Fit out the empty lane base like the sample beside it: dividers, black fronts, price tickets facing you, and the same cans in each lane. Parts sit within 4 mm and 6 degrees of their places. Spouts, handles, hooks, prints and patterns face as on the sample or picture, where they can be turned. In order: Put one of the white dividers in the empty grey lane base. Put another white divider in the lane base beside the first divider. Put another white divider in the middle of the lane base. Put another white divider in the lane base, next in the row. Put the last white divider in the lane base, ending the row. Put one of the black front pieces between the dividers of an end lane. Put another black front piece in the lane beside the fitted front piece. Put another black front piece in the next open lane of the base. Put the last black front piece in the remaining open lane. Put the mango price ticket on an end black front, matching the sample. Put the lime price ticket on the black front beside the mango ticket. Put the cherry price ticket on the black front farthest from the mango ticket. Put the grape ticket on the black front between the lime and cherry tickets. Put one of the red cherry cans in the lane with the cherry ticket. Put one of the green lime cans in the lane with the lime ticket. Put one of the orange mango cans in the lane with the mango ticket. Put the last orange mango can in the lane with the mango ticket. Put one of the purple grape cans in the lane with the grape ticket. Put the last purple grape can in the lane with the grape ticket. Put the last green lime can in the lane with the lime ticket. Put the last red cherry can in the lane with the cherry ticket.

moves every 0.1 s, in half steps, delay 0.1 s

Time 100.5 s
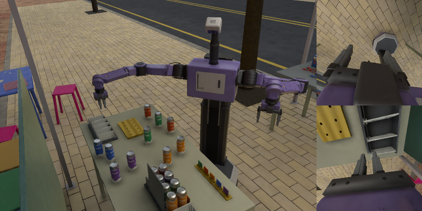C530 R385728653500600499411500455021e457673697 L645709552500600500408500540094e707678603

R499500494 L501502497 B517501549
R500500491 L503502497 B521501562
B524502574
R503500497 B527503582
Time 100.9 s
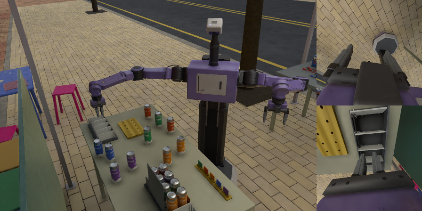C530 R385728627500600499415500447021e453672678 L654709553500600500405500531094e711678609

L503500501 B529503589
R503500497 B530504591
B531504592
R501498497500498500500 B531504589
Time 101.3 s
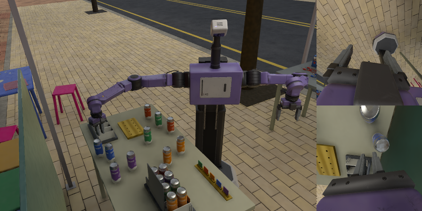C530 R399729565500600500431500428021e451672637 L678709560500600500400500506094e718678626

B529504582
R501498502 L501500502 B527504575
B524503566
B520503553
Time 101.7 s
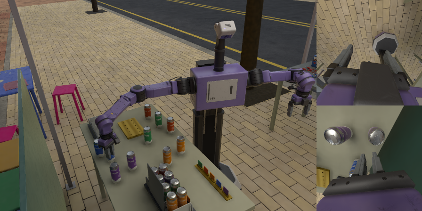C530 R424728513500600500450500414021e459672594 L697709570500600500401500484094e722678645

R497500503 L498500501 B515502540
B511502526
R494500507500502500500 L498498501 B506502512
R494500507 L497498499
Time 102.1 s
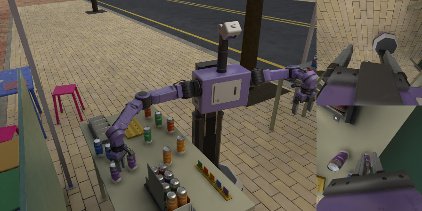C530 R440728491500600500459500409021e467672572 L705710577500600500404500474094e721678656

hold
hold
hold
hold
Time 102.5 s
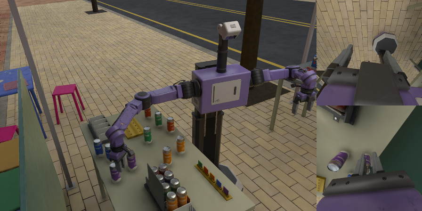C530 R439728492500600500458500409021e468673571 L705709577500600500404500474094e722678655

hold
hold
R501486502500500500495 B500500500
R507468501
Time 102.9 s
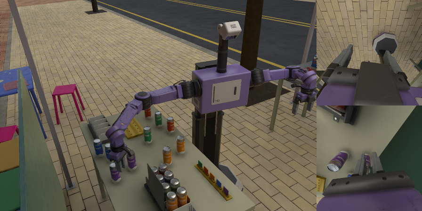C530 R439728492500600500458500409021e467673571 L705709577500600500404500474094e722678655

R527436501500504500500
R554412502500510500500
R590404505500516500500
R622412508500520500500
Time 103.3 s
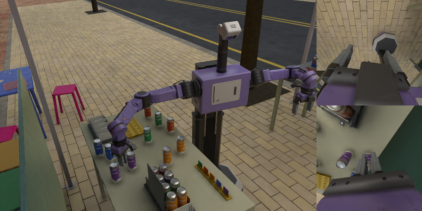C530 R443720492500600500457500410016e467672573 L705709576500600500404500474094e722678655

R649438509500524500500
R663466511502526499500
R671488512502528499500
R672504511502528499500
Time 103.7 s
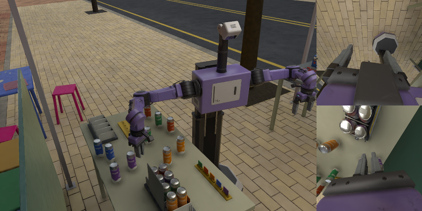C530 R469708493499600499444499417016e466672575 L705709577500600500404500474094e722678655

R674522511501528497500
R675542512501528497500
R675566512501528497500
R675584512501528497500
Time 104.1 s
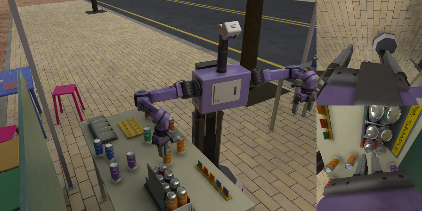C530 R497711495499600500431499427016e467671573 L705709577500600500404500474094e722678655

R675596512501530497500
R675602512501530497500e546496426
R675604512501528497500e560498415
R673604513499528498500e571508410
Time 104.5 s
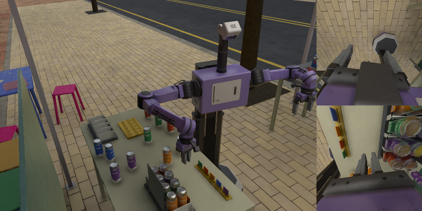C530 R526727497499600500420499440016e472668563 L705709577500600500404500474094e722678655

R660598513498526496500
R641588510498522496500
R605570509500516496500
R573550506501512497500
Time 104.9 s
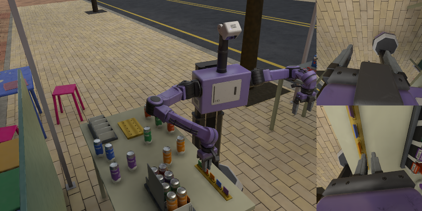C530 R552742498499600500412499452016e485669549 L705709577500600500404500474094e722678655

R539528504
hold
hold
hold
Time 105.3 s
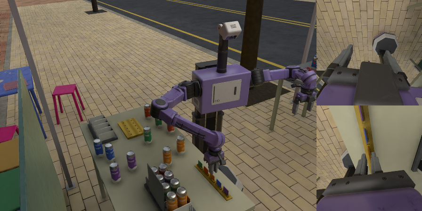C530 R559747499500600500410500456016e491671543 L705709577500600500404500474094e722678655

R500510504
R498522505499500498500
R496534506
R497542503
R498542501
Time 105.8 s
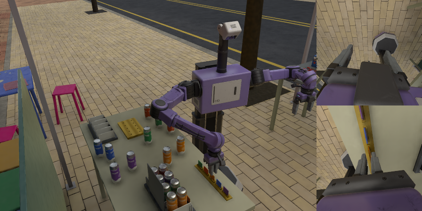C530 R559749499500600500410500456016e490672544 L705709577500600500404500474094e722678655

R500538500
R500524500
hold
R500504500
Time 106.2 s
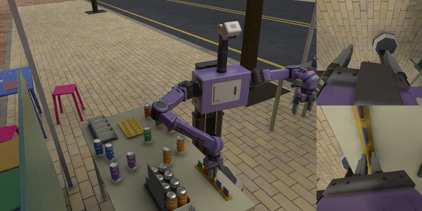C530 R558756499500600500410500456016e491675543 L705709577500600500404500474094e722678655

R500502500500500500484
hold
hold
hold
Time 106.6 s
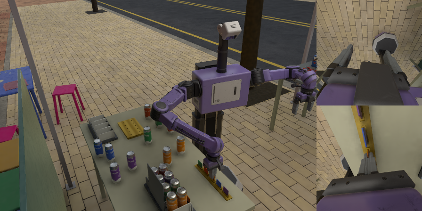C530 R558757499501600500410500456002e491675543 L705709577500600500404500474094e722678655

hold
hold
R500486500
R500466500
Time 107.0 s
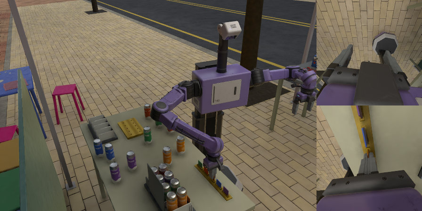C530 R558757499500600500410500456003e491675543 L705709577500600500404500474094e722678655

R498428501
R492398502500498500500
R468372502500494500500
R440364503501488502500
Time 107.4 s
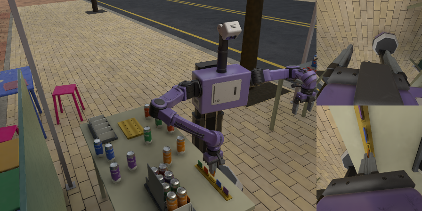C530 R557745499501600499411500455003e490671544 L705709577500600500404500474094e722678655

R405376504501482502500
R386402506501478502500
R391440506502478499500
R412470505503482501500
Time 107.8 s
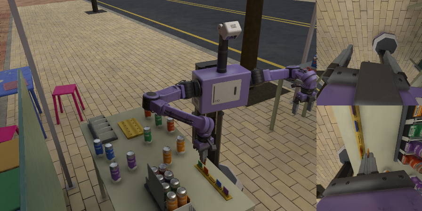C530 R542725500501600499416500446003e480665554 L705709577500600500404500474094e722678655

R446490503
hold
hold
hold
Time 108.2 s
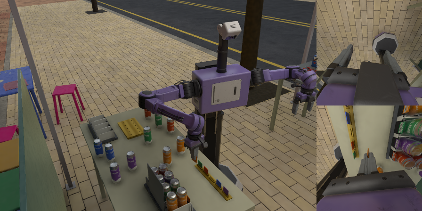C530 R534723501500600500419500441003e474666560 L705709577500600500404500474094e722678655

hold
hold
B500500497
B500500489
B500500475
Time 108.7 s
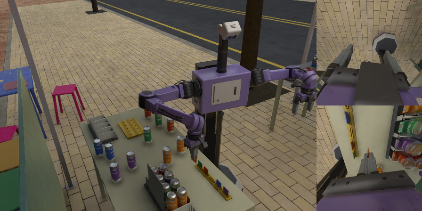C530 R533723501500600500419500441003e474666561 L705709576500600500403500474094e722678655

R496500500 B500500461
R494500501499500498500 L497498497 B500500450
B500500440
B500500432
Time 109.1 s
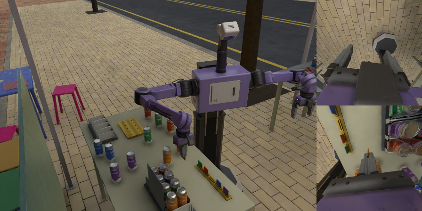C530 R517723508500600500413500451003e467666572 L697709563500600500401500485094e723678642

B500500425
B500500422
R498500501 L497500499 B500500420
B500500421
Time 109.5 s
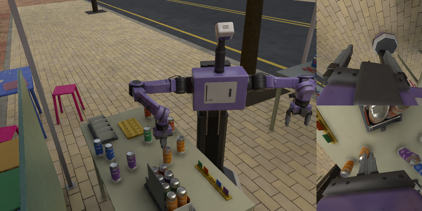C530 R491723526501600500404500471003e457666599 L678709541500600500400500507094e721678614

B500500423
B500500429
L503500501 B501500436
B501500446
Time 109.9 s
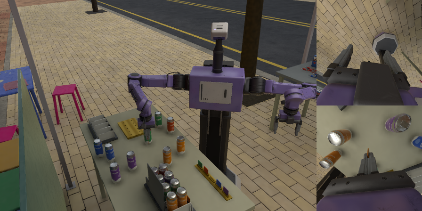C530 R470723550501600499400501492003e452666629 L656709524500600500404500528094e713678585

R502500499 B500500456
B500500468
R504500498 L503500503 B500500481
hold
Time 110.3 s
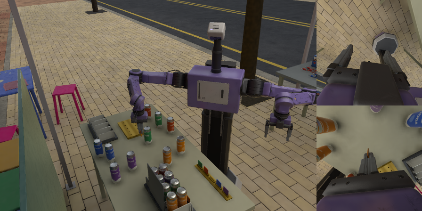C530 R461723564501600499400501504003e452666647 L642709517500600500408500539094e705678568

R503500497
hold
hold
hold
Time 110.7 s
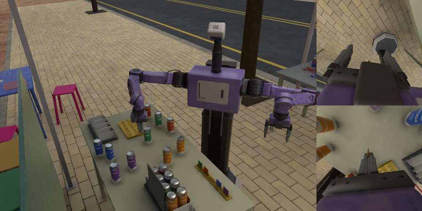C530 R461723564500600500400500505003e452666648 L642710516500600500408500540094e704678567

R489500509500498500500
R475500522500494500500
R446500546500486500500
R420500570500480500500
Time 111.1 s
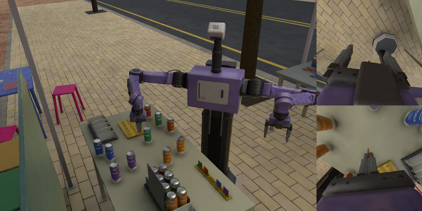C530 R459723566500600500400500503003e452666650 L642709516500600500408500540094e704678567

R392500591500472500500
R376500605501468502500
R367502613501466502500
R366502616501466502500
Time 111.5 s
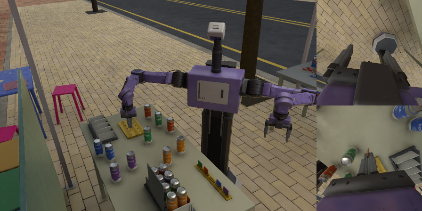C530 R441723581501600499401500487003e454672663 L642709516500600500408500540094e704678567

R364502617503466501500
R366502616503466501500
R375516607503468501500
R391534594501470502500
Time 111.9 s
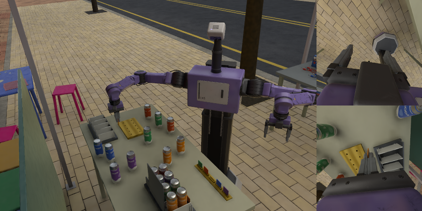C530 R421723598501600499405500470003e458679673 L642709516500600500408500540094e704678567

R418562570501478502500
R445584547501486502500
R470582525
R487566510501496502500
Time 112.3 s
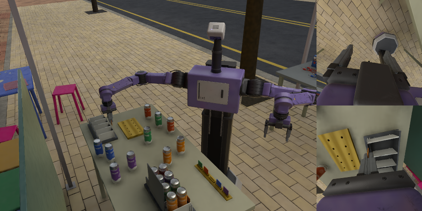C530 R405733612501600499410501456003e459681676 L642709516500600500408500540094e704678567

R496536502
R500516500
hold
hold
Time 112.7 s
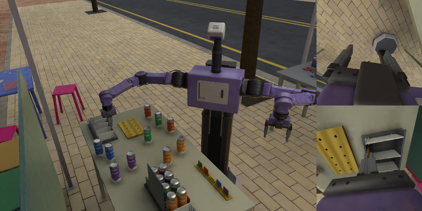C530 R404740613500600500411500455003e459682676 L642709516500600500408500540094e704678567

hold
R504504500500502500500
R509510500
R509520500500502500500
R505524502
R503520501
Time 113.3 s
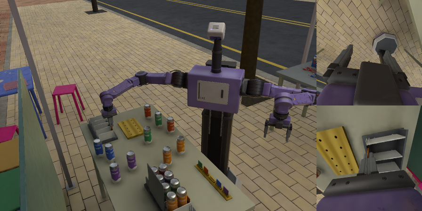C530 R405741613500600500410500456003e460682677 L642709516500600500408500540094e704678567

hold
hold
hold
hold
R499504498
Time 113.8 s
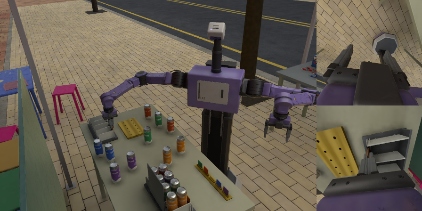C530 R405744613500600500410500456003e460683677 L642709516500600500408500540094e704678567

R499508498
R499512498
R500514500
hold
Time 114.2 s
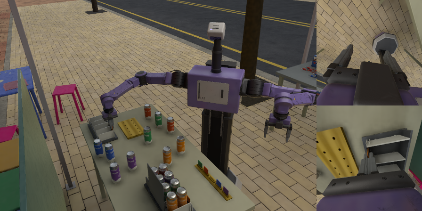C530 R405745613500600500410500456003e460682677 L642709516500600500408500540094e704678567

hold
hold
hold
R500506500
R500510500
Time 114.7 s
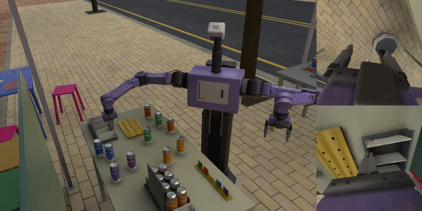C530 R405746613500600500410500456003e460683676 L642709516500600500408500540094e704678567

R500514500
R500512500
hold
R500504500
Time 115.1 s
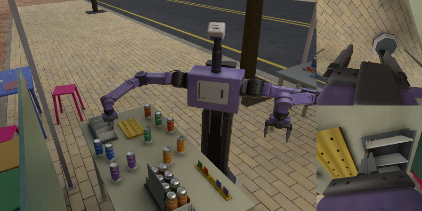C530 R405748613500600500410500456003e459683676 L642709516500600500408500540094e704678567

hold
hold
R500502500500502500510
R500502500500500500506
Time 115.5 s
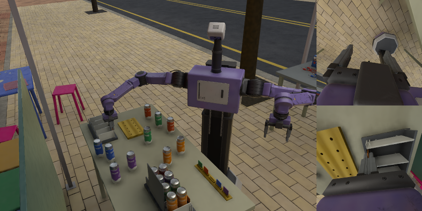C530 R405749613500600500410500456003e459682676 L642709516500600500408500540094e704678567

hold
R500500500500500500500
hold
hold
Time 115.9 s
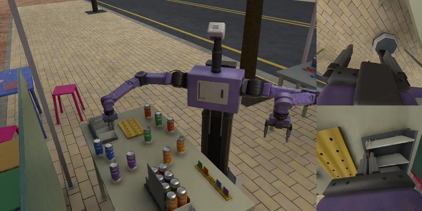C530 R405749613500600500410500456007e459683676 L642709516500600500408500540094e704678567

hold
hold
hold
hold
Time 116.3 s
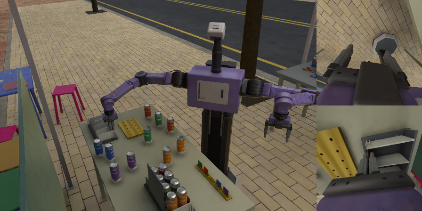C530 R405749613500600500410500456007e459683676 L642709516500600500408500540094e704678567

R500484500
R500464500
R500432500
R504408498
R514404492
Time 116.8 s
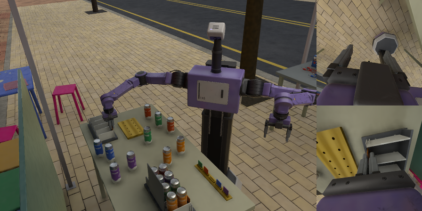C530 R405744613500600500410500456007e460683677 L642709516500600500408500540094e704678567

R531418481500500500509
R561448461
R591474443
R620492426
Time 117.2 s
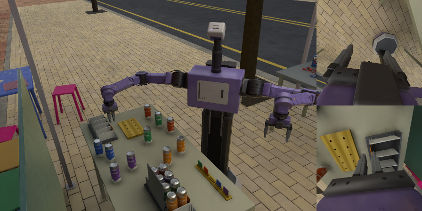C530 R410730610500600499410499456016e460682677 L642709516500600500408500540094e704678567

R638498413
R648500406
R654500403
R655502405
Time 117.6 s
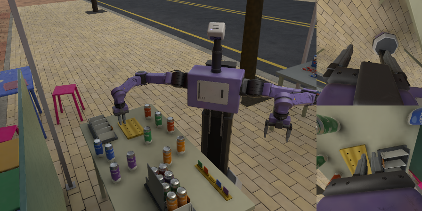C530 R431729596499600500410499456016e459681675 L642709516500600500408500540094e704678567

R655502405
R654502403
R654500403e476438394
R654502403e484440378
